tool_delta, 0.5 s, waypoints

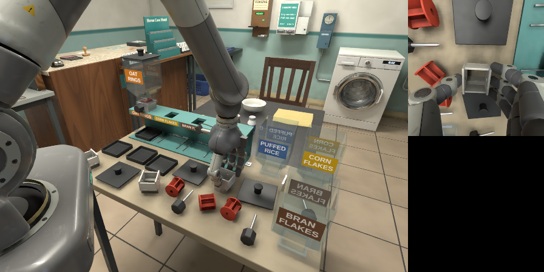R 64 457 578, 0 100 0, 54 0 84, 51, tips 0 -38 176, 30 36 178, 0 36 178, -30 36 178. Base. Camera 512, 0 48 88, 100 0 0

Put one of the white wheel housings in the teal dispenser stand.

R500500500500500500482t500520495i500487498m500487498r500487498 B500500500
